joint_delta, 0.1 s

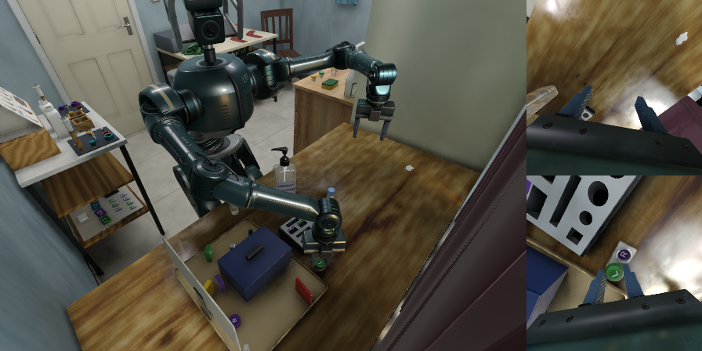R joints 83 12 -106 53 -85 72 -95, 582 -102 30, 0 -1 -100, 69 72 -1, 31. L joints 102 56 -94 97 -83 95 159, 475 297 234, 0 0 -100, 88 47 0, 78. Torso joints 347. Base. Camera 799 -509 744, -56 52 -65, 71 71 -5

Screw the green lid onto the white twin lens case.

R498499499497500499499496 L500499500499500500500500
